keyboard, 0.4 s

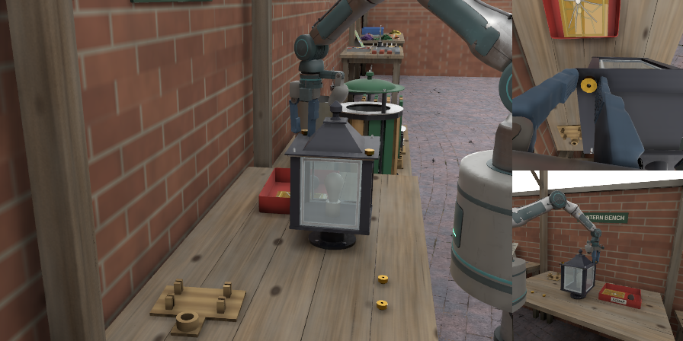R 156 380 1658, -1 100 0, 87 1 -48, 32. Base. Camera 684, 0 29 96, 100 1 0

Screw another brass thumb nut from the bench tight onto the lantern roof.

> a1 w10 q42
